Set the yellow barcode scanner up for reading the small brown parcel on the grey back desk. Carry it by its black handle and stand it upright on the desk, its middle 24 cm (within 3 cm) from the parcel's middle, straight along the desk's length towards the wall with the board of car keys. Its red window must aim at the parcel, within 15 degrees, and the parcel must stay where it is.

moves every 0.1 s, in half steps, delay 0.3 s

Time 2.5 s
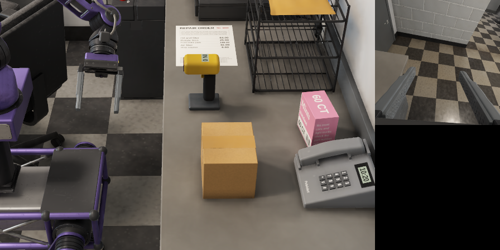C538 R446731555497550413401490498080e378646618

hold
R506502508500498500500
R515506523502494500500
R526512545504490498500
R537522566506486498500
R542532580506484498500
R543540588506484498500
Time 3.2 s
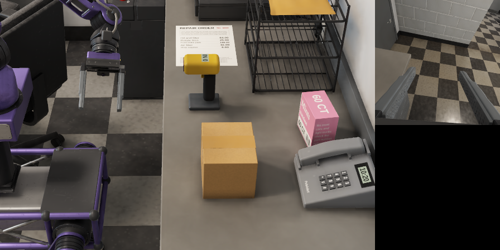C538 R449732558500551414401490495080e379646618

R539548592508484498500
R537554590510486499500
R531558588510488499500
R529560588508488498500
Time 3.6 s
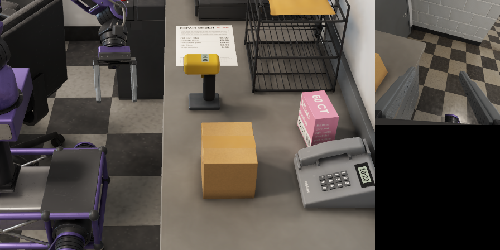C538 R457740576510555417402492483080e383647619

R525562585508488498500
R525564585508488500500
R524564583508490500500e566534510
R523564585506490498500e565538514
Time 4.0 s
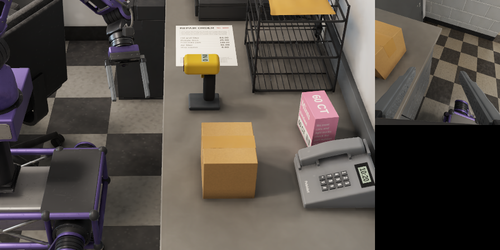C538 R464752596518560422404494473080e394651620

R523562585506490498500e565542521
R525560587506490498500
R527556588504490498500
R529552590502488498500
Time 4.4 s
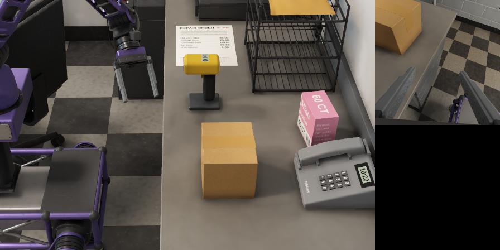C538 R469766615525563427406496465080e408658622

R533546592500488498500
R539538592498488496500
R547528593496486496500e539554550
R553516591494484496500
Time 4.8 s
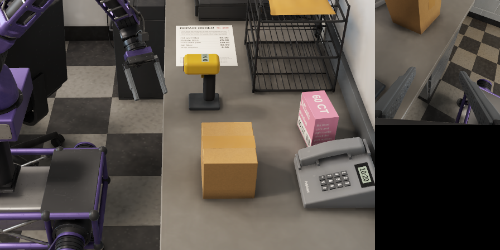C538 R475778634531565430409498458080e421669631

R561504589492482494500
R568490586492482492500
R574480570491482489500
R577474556489482489500
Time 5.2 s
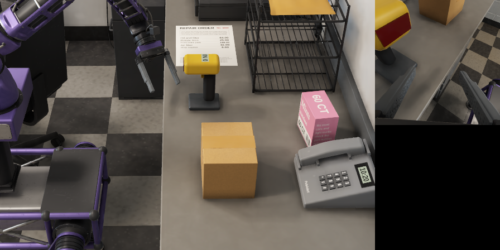C538 R486784655540561432414499449080e430681642

R566478536490486491500
R549490513494490494500e510522507
R530498500
R514500497
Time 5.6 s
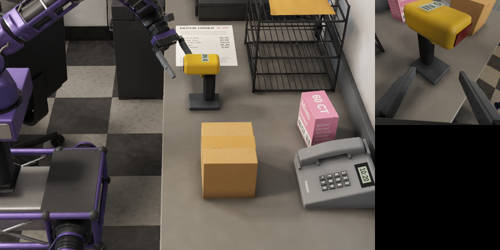C538 R502779669552552433421500438080e432689653

hold
hold
R500502498
R509510488498498500500
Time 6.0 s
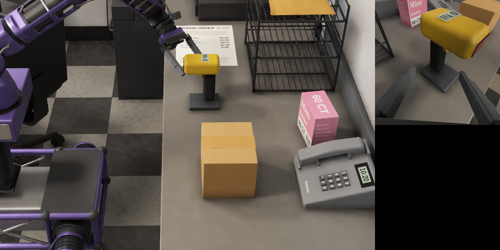C538 R508779670556550434423500436080e434692654

R519520475
R536534458500498500500
R547542446500498500500
R545542448
R538536456500496500500
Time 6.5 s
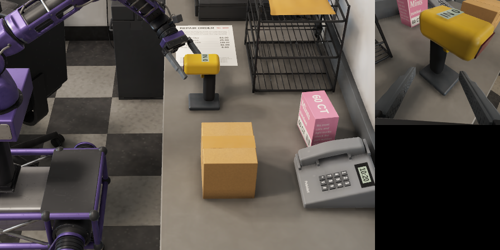C538 R511782666556550434424500435080e436695652

R530528466
R521520475
R511510489
hold
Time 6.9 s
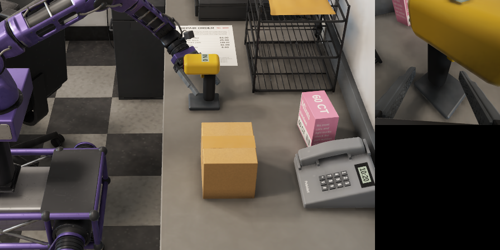C538 R519790656557550435425500434080e439699649

hold
hold
R500500500500500500460
R500500500500500500460
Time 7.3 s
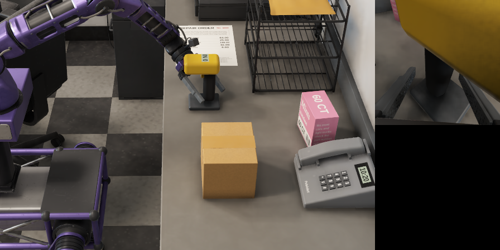C538 R522793653558550435425500433080e440701648

R500500500500500500460
R500500500500500500460
R500500500500500500460
R500500500500500500490
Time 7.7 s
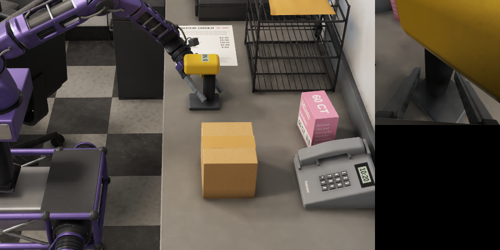C538 R522793653558550435425500433055e440701648

R500500500500500500490
R500500500500500500490
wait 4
R502488500500496500500
R506478500502492502500
R514472497506484504500e494466468
R522476497508474508500
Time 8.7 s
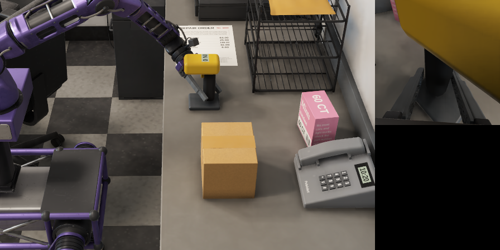C538 R522792653558550436426500432049e440700647

R524480497507468510500
R524484499507466510500
R524486497507466510500
R524486495507466510500
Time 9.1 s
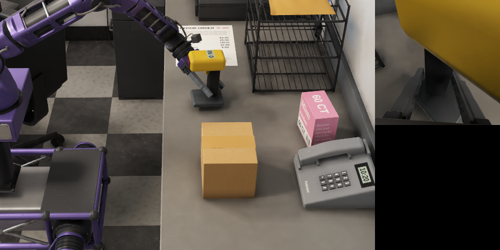C538 R526787652565556449439499421049e438692639

R524488495505466510500
R522490495503466510500
R522490497503466510500
R520492495503464510500e492488454
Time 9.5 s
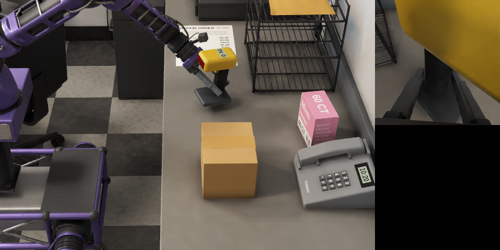C538 R532785651571564470462499408049e435685630

R518492495502464508500e494492454
R516492493502466508500
R514494493502464506500
R511496491500464504500
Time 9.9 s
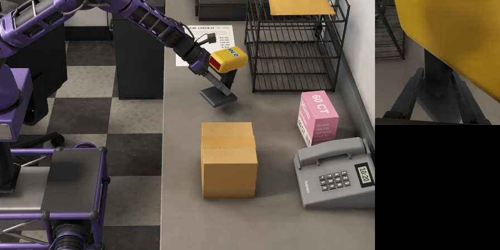C538 R536783650571569491488499401049e433682620

R509498488500464502500
R507498488500464498500
R501500486502464496500
R495506486502464494500
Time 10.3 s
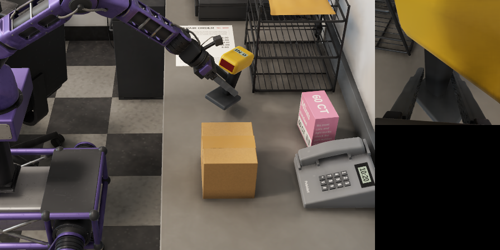C538 R539782649569572508512499401049e432681615

R489510483503466490500
R485510481507468488500
R481510481511468485500
R477514481511470483500
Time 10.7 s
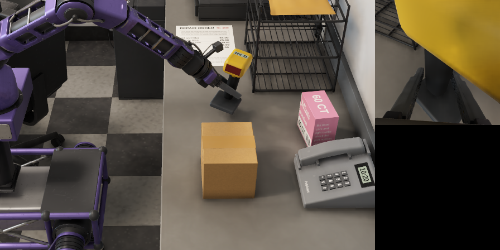C538 R538784646567568529541499409049e432686599

R477516479513474483500
R477518485513476483500
R481522489511484487500
R488522493506492494500
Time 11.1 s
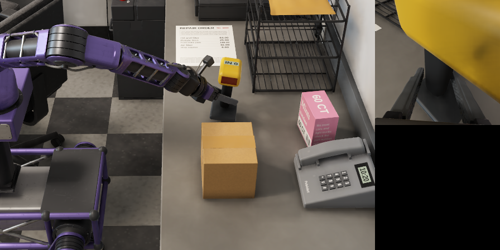C538 R533786641566557549560500420049e427703572

R494514498502496498500
hold
hold
hold
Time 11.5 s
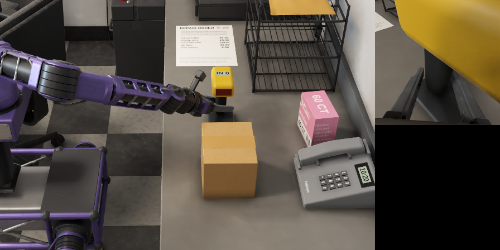C538 R531791639565550557566500425049e424714564

R500500500
R500504500
R500508500
R500510500
R500510500
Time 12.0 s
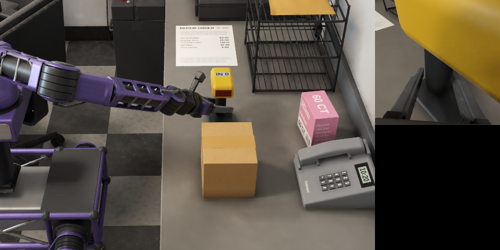C538 R530791639565550557567499425049e424715563

R500498500
hold
hold
hold
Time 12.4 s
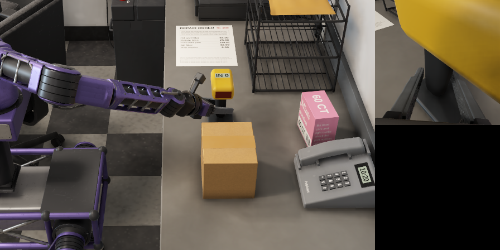C538 R530792639565549558567500425049e424716563

hold
hold
R500500500500500500531
hold
hold
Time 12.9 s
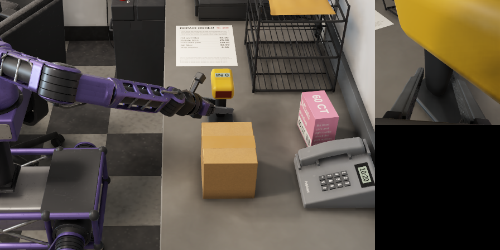C538 R531792640565550557566499425049e424716563

hold
hold
hold
R496498496
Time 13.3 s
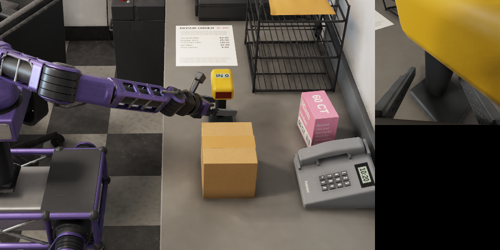C538 R531792640565550557566499425080e424716563

R487494487
R475484477
R458470464
R445458451498500504500
R437448445496500506500
